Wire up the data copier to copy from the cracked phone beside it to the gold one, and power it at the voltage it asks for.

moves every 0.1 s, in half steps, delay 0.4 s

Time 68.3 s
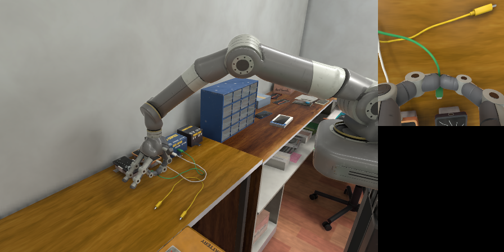C524 R461650460498600491428492431000t500487658i530626655m500506661r470626656e538525432

R489500512
hold
hold
R494498503499500506500
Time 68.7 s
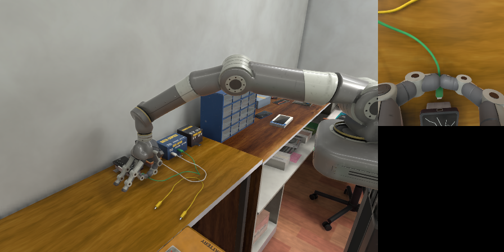C524 R451654464498600491431492428000t500487658i530626655m500506661r470626656e535539437

R491498504496500511500e503484499
Re504486502
hold
hold
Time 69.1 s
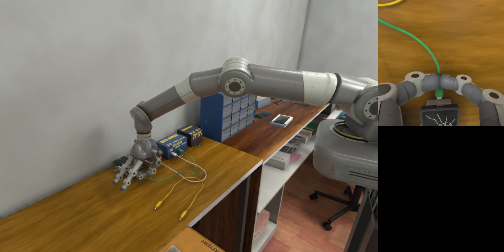C524 R450654465497600491431491428000t500487658i530626655m500506661r470626656e535542438

hold
R494500506498500504500
R490500510495502504500
R492502511
